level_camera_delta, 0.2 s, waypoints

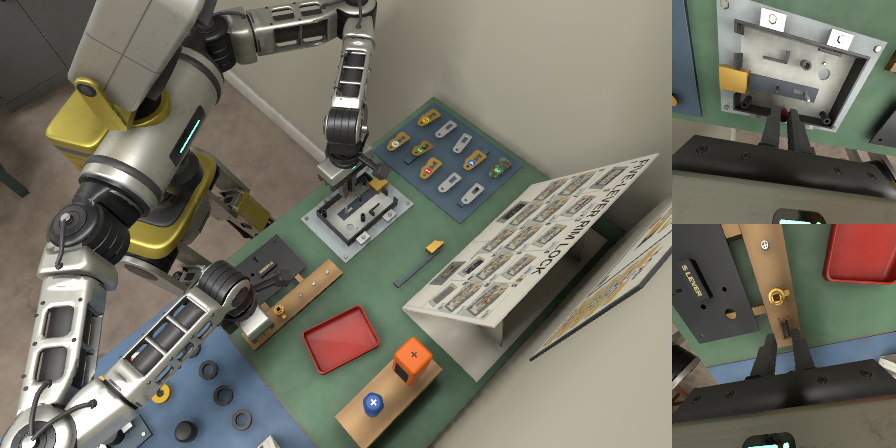R -207 850 244, 1 100 0, 67 -1 -74, 22. L -28 849 541, -1 100 0, -74 -1 -67, 11. Base. Camera 896, -5 88 47, 100 6 0

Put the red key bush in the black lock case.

R500500500 L499505500500500500497 B500500500
